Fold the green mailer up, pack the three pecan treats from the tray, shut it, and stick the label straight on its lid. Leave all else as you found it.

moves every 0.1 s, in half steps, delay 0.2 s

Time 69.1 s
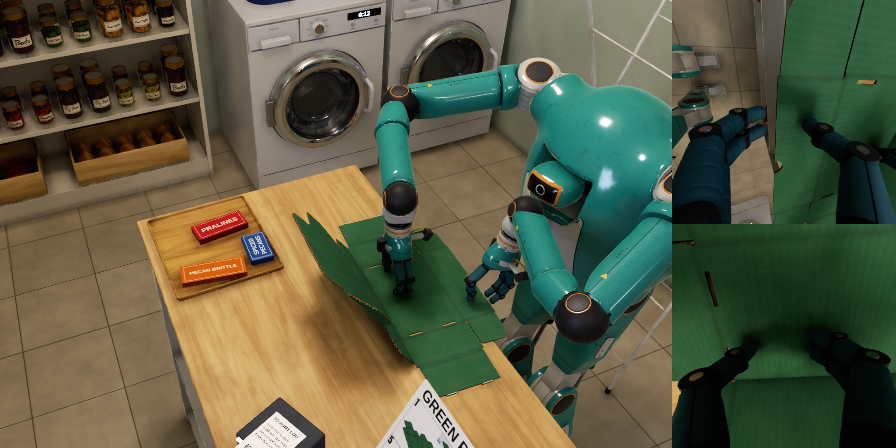C541 R535794538500600500536500407059t500461645i512537646m488537646e538723613 L582796528471595489411469467038t500528645i512472647m488472647e610740461

L476500491t500506503
Rt500501501m500503501 L484490493
Ri500503501 L487478494501498497500t500508502i500504499
L488468495502500496500t500502500m500504499
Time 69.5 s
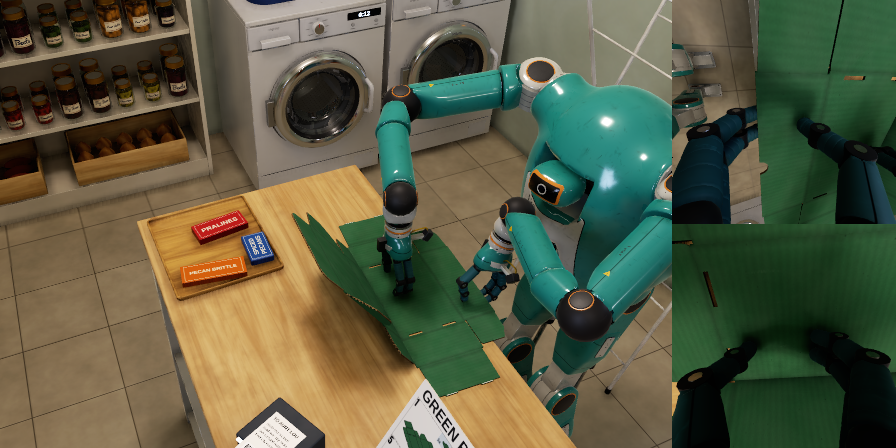C541 R535794538500600499535499406059t500460645i512537646m488536646e538724613 L577796527470595489411468467038t500525644i512469647m488469647e609738460

Rm500504501 L485464495501500495500t500499499i500505499
Ri500503501 L480462493503500494500m500505499
L475462493503500494500
L469462490503500494500i500506499m500506499
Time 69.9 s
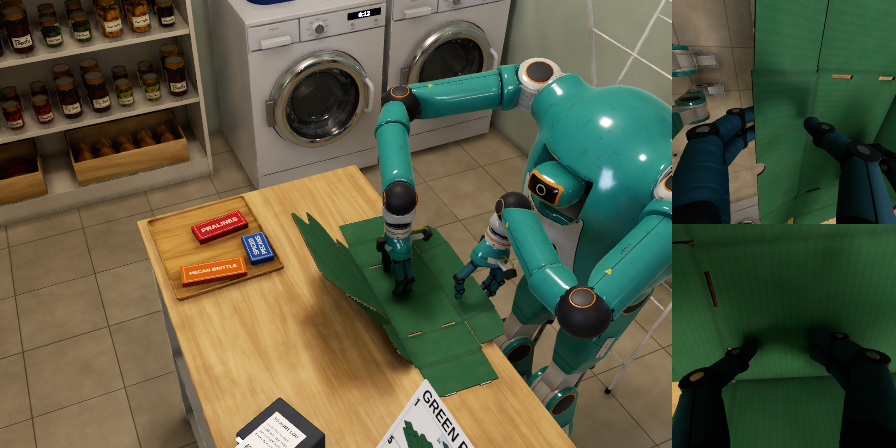C541 R534794538500600499535500406059t500461645i512537646m488537646e538724613 L576791526473596490410471467044t500531646i512469647m488469647e608735459

L465466488503500494500
L460470486503498494500i500507499m500507499
Rt500499500i500503501m500504501 L454474485
Ri500503502 L452478484i500507499m500507499
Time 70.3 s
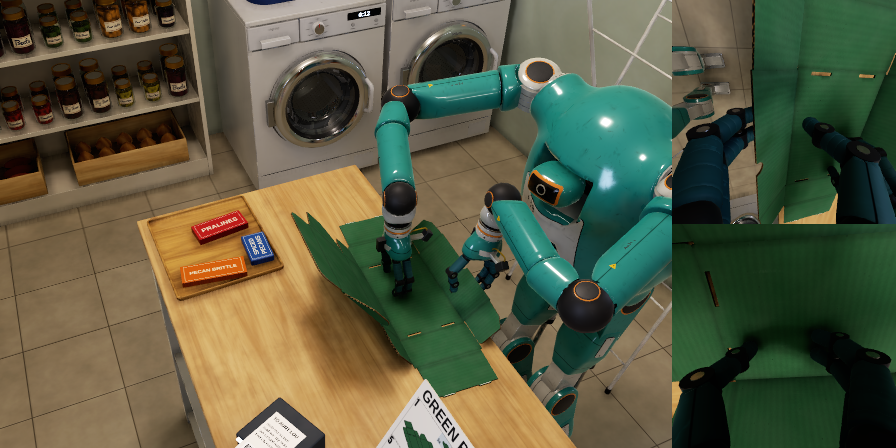C541 R534794538500600499534499406059t500462646i512538646m488538646e538724613 L571784525478597492409477466042t500529645i512470647m488470647e608730458

L451486482500500500500m500507499
Rm500504502 L450496481m500507499
R501522502 L451504482
Rm500504501 L453510483
